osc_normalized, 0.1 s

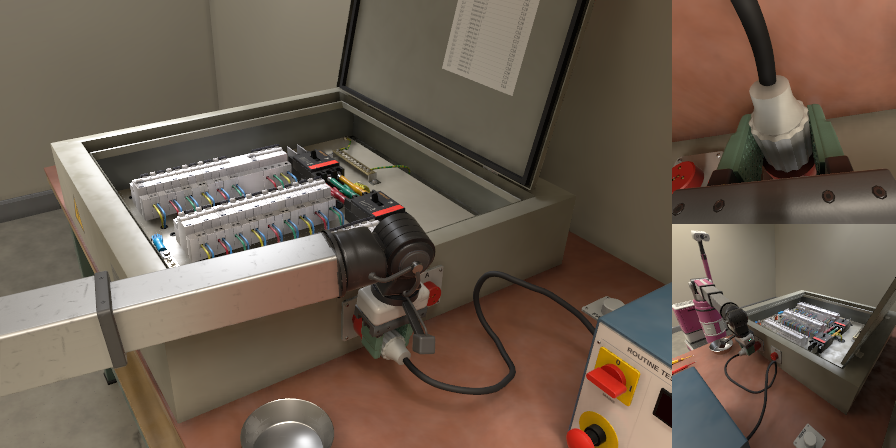R 938 -183 45, 0 14 -99, -100 1 0, 42. Camera 474 -790 694, 45 73 -51, 85 -52 0

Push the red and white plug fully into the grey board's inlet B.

[-0.001, 0.012, 0.000, 0.000, 0.000, 0.000, 0.33]
